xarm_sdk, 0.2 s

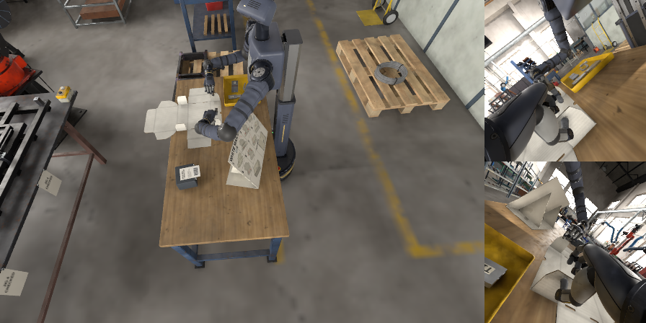R 377 -98 68, -2 49 -87, -3 87 49, 19, tips 17 25 103, 16 75 107, 6 44 74, -10 40 66, -21 39 60. L 361 117 66, -16 -46 -87, 27 83 -49, 19, tips 14 -26 103, 16 -75 108, 6 -44 74, -10 -40 66, -22 -39 60. Base. Camera 185 1219 1280, 2 -53 -85, -100 6 -6
right.set_servo_cartesian([376.6, -98.0, 67.6, 150.6, -0.2, -178.2])
right.set_gripper_position(168)
right.move_thumb(16.9, 25.3, 103.3)
right.move_index(16.3, 74.8, 107.3)
right.move_middle(6.2, 43.6, 74.3)
right.move_ring(-9.9, 40.4, 66.1)
right.move_little(-20.8, 39.2, 59.7)
left.set_servo_cartesian([360.8, 117.4, 65.8, -150.8, -0.2, 161.6])
left.set_gripper_position(165)
left.move_thumb(13.6, -25.6, 102.8)
left.move_index(16.4, -74.8, 107.6)
left.move_middle(6.1, -43.6, 74.3)
left.move_ring(-9.8, -40.0, 66.1)
left.move_little(-21.6, -39.2, 59.8)
base.move(0.0, 0.0, 0.0)

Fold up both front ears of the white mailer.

right.set_servo_cartesian([377.2, -56.3, 50.0, 150.2, -0.3, -178.2])
right.set_gripper_position(207)
right.move_thumb(17.4, 20.1, 105.7)
right.move_index(15.9, 74.9, 107.3)
right.move_middle(6.2, 43.6, 73.6)
right.move_ring(-10.0, 40.4, 65.7)
right.move_little(-20.5, 39.3, 59.8)
left.set_servo_cartesian([363.5, 77.5, 48.5, -150.3, -0.1, 161.5])
left.set_gripper_position(194)
left.move_thumb(14.8, -21.7, 104.8)
left.move_index(15.8, -74.1, 107.6)
left.move_middle(5.8, -43.6, 74.5)
left.move_ring(-9.9, -40.0, 65.4)
left.move_little(-21.5, -39.2, 59.8)
